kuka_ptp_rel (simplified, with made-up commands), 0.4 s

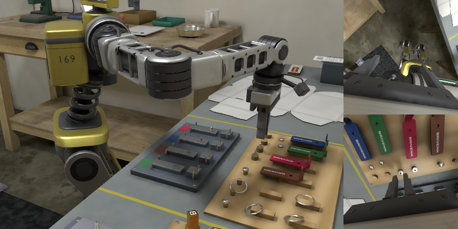R joints 98 80 -95 105 -88 92 -113, 388 -410 55, -1 0 -100, -68 -74 0, 16. L joints 14 130 43 128 -23 99 -124, 180 214 302, 0 0 -100, 0 -100 0, 110. Torso joints 425. Base. Camera -52 -1162 457, 24 89 -39, 96 -26 0

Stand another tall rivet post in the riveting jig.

R: PTP_REL {A1 -0.80, A2 -0.29, A3 -0.24, A4 -0.56, A5 -0.41, A6 -1.16, A7 -0.28}
L: PTP_REL {A1 -0.01, A2 -0.05, A3 -0.04, A4 0.02, A5 -0.05, A6 0.00, A7 -0.01}
